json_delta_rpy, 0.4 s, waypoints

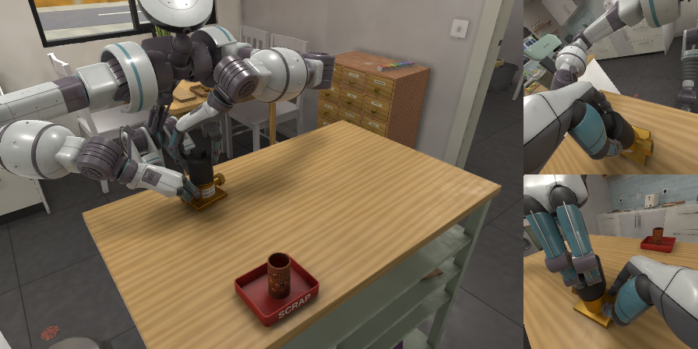R 578 -292 894, -16 62 -77, 97 25 0, 6, tips 26 40 152, 23 79 154, 9 55 79. L 576 -243 987, 0 -1 -100, 69 72 0, 59, tips 20 -18 153, 30 -98 155, 5 -96 155. Camera 1337 -716 1463, -63 58 -52, 69 72 -3

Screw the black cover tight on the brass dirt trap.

{"right": {"position": {"x": -5.9, "y": -3.4, "z": 0.0}, "rotation": {"roll": 0.2, "pitch": 0.6, "yaw": 3.4}, "grip": 0.00, "thumb": {"thumb_x": 0.2, "thumb_y": 29.9, "thumb_z": -12.8}, "index": {"index_x": 6.6, "index_y": -34.6, "index_z": -15.0}, "middle": {"middle_x": 0.0, "middle_y": -0.5, "middle_z": 0.6}}, "left": {"position": {"x": -10.1, "y": -4.9, "z": 2.0}, "rotation": {"roll": -0.2, "pitch": 0.3, "yaw": -0.1}, "grip": 0.37, "thumb": {"thumb_x": 4.0, "thumb_y": -40.4, "thumb_z": -9.8}, "index": {"index_x": -0.4, "index_y": 28.9, "index_z": -5.9}, "middle": {"middle_x": 1.2, "middle_y": 16.1, "middle_z": -4.3}}}
